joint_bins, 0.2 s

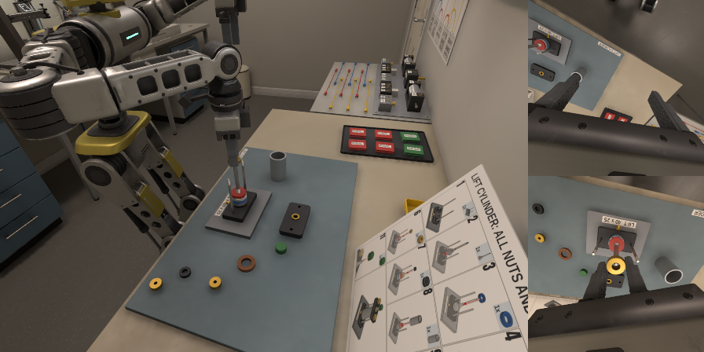R joints 88 65 -86 104 -91 92 -149, 432 -316 183, 0 0 -100, -14 99 0, 28. L joints 113 8 -84 82 -69 102 -102, 403 -26 359, 0 0 -100, 0 100 0, 110. Torso joints 432. Base. Camera 553 -843 526, -8 80 -60, 100 7 -5

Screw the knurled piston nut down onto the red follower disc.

126 128 127 128 127 126 128 0 128 128 128 128 128 128 128 255 128 128 128 128
